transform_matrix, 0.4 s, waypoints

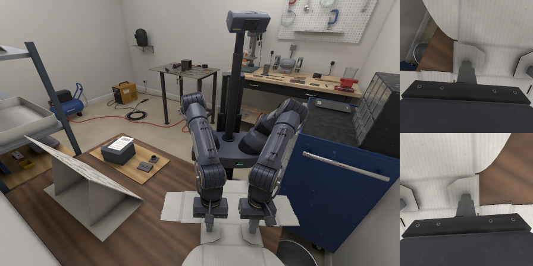R 630 -103 20, 14 1 -99, 6 -100 0, 0. L 621 48 20, 15 0 -99, 6 -100 1, 0. Base. Camera 986 -113 640, -84 -7 -53, -9 100 1
right matrix: 0.988 0.060 0.141 0.630 0.059 -0.998 0.011 -0.103 0.141 -0.002 -0.990 0.020; gripper: 0.000
left matrix: 0.988 0.058 0.146 0.621 0.058 -0.998 0.003 0.048 0.146 0.006 -0.989 0.020; gripper: 0.000
base: 0.000 0.000 0.000

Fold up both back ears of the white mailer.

right matrix: 0.989 0.061 0.137 0.627 0.061 -0.998 0.007 -0.126 0.137 0.001 -0.991 0.058
left matrix: 0.989 0.054 0.140 0.615 0.054 -0.999 0.005 0.075 0.140 0.002 -0.990 0.064
